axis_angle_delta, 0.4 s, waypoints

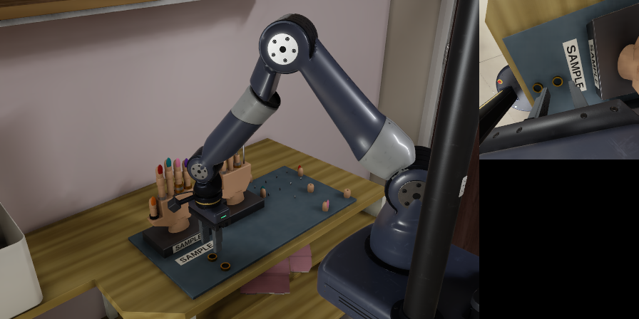R 443 235 58, 0 -1 -100, 100 1 0, 40. Base. Camera -308 746 745, 69 -56 -45, -64 -77 -3

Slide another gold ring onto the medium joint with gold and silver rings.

position: -0.2 0.4 -1.5; rotation: 1.00 0.08 0.00 0.3
base: 0.0 0.0 0.0
